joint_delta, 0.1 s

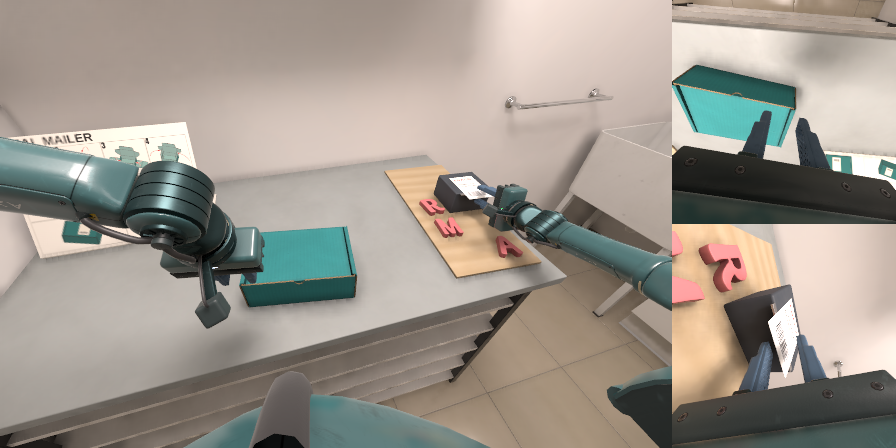R joints 47 61 -63 60 -145 -8 131, 658 -518 930, 97 4 -25, 25 1 97, 32. L joints 121 33 -118 129 -96 67 92, 393 104 1020, 33 -1 -94, 5 100 1, 32. Torso joints 423. Base. Head -9 41. Camera 112 -13 1359, 74 -11 -66, -15 -99 0

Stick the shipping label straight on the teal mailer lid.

R502499498499500499501468 B500500500
